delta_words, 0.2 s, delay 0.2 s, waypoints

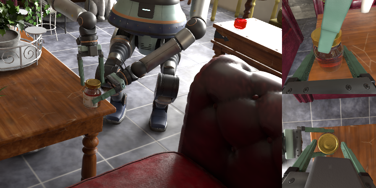R -114 674 1314, 16 94 -29, -88 1 -47, 68. L -118 738 1308, -78 35 -52, -55 1 84, 69. Camera 779, 5 47 88, 99 -11 0

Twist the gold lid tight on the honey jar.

R right 2 down 1 near 1 tipaway 8 ccw 26 tipleft 7 open 5 L right 1 tipaway 0 close 10
